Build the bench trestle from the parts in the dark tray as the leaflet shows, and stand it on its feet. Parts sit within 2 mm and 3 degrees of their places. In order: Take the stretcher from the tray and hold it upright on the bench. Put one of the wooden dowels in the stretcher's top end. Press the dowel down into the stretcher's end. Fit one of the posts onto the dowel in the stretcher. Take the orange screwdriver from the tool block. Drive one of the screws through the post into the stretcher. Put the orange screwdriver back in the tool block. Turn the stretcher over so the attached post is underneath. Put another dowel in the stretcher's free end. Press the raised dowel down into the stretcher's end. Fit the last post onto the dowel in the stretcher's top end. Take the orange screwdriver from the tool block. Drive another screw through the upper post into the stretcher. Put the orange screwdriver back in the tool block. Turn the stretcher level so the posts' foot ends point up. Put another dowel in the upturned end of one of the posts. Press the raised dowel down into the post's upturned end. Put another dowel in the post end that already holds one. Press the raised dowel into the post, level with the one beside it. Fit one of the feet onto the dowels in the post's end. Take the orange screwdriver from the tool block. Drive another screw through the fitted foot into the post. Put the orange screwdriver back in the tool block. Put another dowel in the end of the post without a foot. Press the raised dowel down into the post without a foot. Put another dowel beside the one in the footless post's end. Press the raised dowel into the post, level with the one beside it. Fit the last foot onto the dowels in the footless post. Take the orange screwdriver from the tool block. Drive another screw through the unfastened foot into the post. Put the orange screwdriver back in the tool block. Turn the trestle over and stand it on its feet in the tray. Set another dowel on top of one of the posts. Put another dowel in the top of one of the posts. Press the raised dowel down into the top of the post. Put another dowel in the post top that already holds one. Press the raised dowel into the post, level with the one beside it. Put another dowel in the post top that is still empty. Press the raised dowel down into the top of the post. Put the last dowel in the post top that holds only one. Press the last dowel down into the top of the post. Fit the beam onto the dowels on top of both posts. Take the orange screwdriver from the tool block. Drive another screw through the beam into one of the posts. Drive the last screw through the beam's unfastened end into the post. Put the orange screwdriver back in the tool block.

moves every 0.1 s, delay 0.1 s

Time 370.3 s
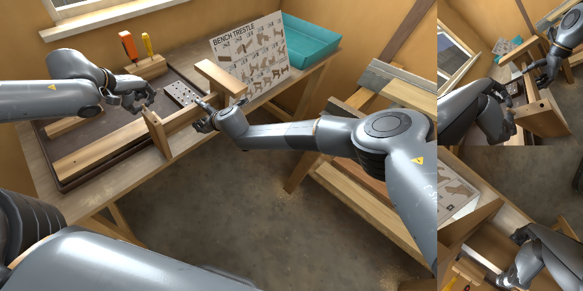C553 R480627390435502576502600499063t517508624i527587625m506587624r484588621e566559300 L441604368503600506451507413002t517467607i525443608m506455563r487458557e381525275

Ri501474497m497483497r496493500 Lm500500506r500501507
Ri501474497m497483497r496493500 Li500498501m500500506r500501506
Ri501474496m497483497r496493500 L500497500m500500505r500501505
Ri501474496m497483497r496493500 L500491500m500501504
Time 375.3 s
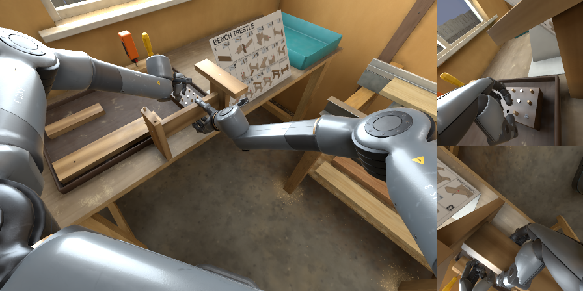C553 R481627390435502576502600499063t517507624i527587625m506587624r484588621e566558300 L458636420500600500493500400007t517471607i525437609m506456575r487460567e419543327

Ri501474497m497483497r496493500
Ri501474497m497483497r496493500
Ri501474497m497483497r496493500
Ri501474497m497483497r496493500
Ri501474497m497483497r496493500
Ri501474497m497483497r496493500
Ri501474497m497483497r496493500 L499501501
Ri501474497m497483497r496493500
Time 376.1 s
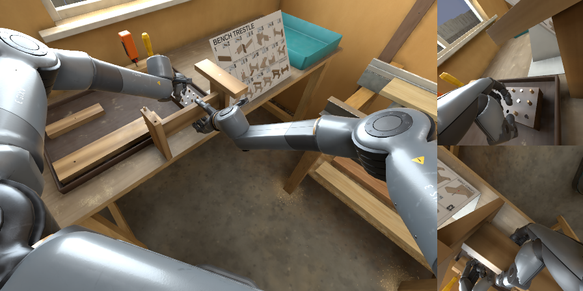C553 R481627390435502576502600499063t517507624i527587625m506587624r484587621e566558300 L458636420500600500493500400007t517471607i525437609m506456575r487460567e419543327

Ri501474497m497483497r496493500
Ri501474497m497483497r496493500 L500500500
Ri501474497m497483497r496493500
Ri501474497m497483497r496493500
Ri501474497m497483497r496493500 L499503502500499500500
Ri501474497m497483497r496493500 L497507505
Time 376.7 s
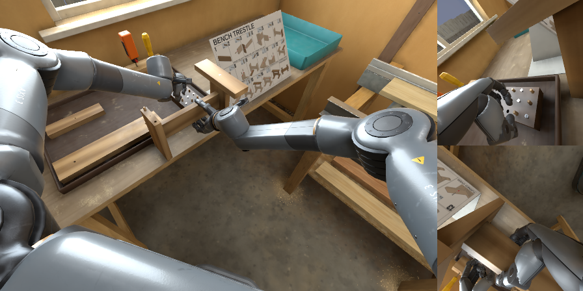C553 R481627390435502576502600499063t517507624i527587625m506587624r484587621e566558300 L458637420500600500493500400007t517471607i525437609m506456575r487460567e419543327

Ri501474497m497483497r496493500 L498510504
Rt505549486i501474497m497483497r496493500 L500510502
Ri501474497m497483497r496493500 L500510501
Ri501474497m497483497r496493500 L499510500
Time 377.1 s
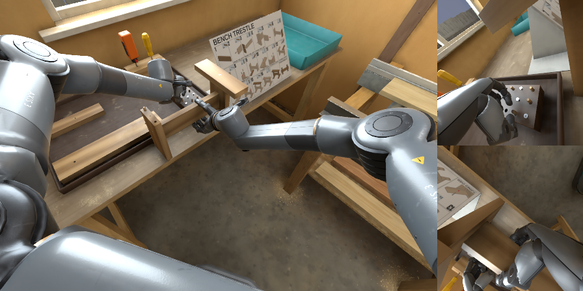C553 R481627390435502576502600499063t517507624i527587625m506587624r484587621e566558300 L457641421500600500494500400007t517471607i525437609m506456575r487460567e421546328

Ri501474497m497483497r496493500 L500508500
Ri501474497m497483497r496493500 L501507500
Ri501474497m497483497r496493500
Ri501474497m497483497r496493500
